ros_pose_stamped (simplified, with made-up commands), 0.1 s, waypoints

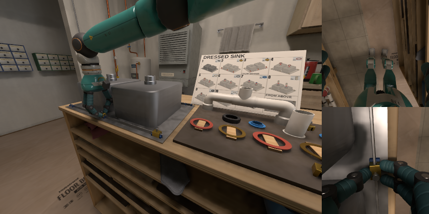R 626 -193 28, 1 -3 -100, -24 97 -4, 11, tips 0 -14 145, 12 14 146, -12 14 146. L 468 71 349, 0 0 -100, 0 -100 0, 126, tips 0 75 145, 12 -74 147, -12 -74 147. Base. Head -46 20. Camera 172 -67 197, 65 -67 -34, -72 -70 0
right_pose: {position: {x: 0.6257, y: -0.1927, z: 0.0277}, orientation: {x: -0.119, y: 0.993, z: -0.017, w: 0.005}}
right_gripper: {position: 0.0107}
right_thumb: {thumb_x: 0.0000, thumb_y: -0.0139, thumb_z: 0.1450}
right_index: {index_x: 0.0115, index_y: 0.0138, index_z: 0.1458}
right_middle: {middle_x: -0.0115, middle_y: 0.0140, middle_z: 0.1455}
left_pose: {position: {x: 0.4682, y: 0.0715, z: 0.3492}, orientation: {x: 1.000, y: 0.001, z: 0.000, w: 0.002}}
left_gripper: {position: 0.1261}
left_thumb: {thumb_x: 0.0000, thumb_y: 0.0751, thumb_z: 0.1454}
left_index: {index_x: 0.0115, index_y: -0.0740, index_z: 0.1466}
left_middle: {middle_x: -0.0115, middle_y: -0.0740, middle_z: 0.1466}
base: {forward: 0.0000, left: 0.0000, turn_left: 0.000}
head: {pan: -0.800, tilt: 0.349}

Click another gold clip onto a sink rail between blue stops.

right_pose: {position: {x: 0.6255, y: -0.1925, z: 0.0113}, orientation: {x: -0.122, y: 0.992, z: -0.022, w: 0.001}}
right_gripper: {position: 0.0000}
right_thumb: {thumb_x: 0.0000, thumb_y: 0.0204, thumb_z: 0.1224}
right_index: {index_x: 0.0115, index_y: -0.0138, index_z: 0.1309}
right_middle: {middle_x: -0.0115, middle_y: -0.0135, middle_z: 0.1315}
left_pose: {position: {x: 0.4683, y: 0.0714, z: 0.3485}, orientation: {x: 1.000, y: 0.000, z: 0.000, w: 0.000}}
base: {forward: -0.0004, left: 0.0000, turn_left: 0.000}
head: {pan: -0.794, tilt: 0.345}
